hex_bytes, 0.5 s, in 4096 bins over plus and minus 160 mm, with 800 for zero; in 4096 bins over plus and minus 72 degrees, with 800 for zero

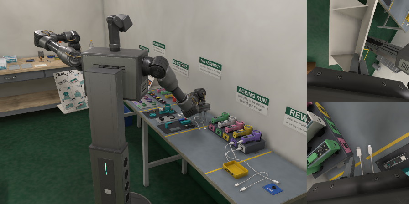R 375 919 1865, 18 93 -32, -98 16 -9, 21. L -540 585 2013, 28 87 -41, 48 -50 -72, 3. Base. Camera 1782, 0 38 92, 100 1 0

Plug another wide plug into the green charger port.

79A80D9B17118AC7FDCFD800800800800800800FF1800800800
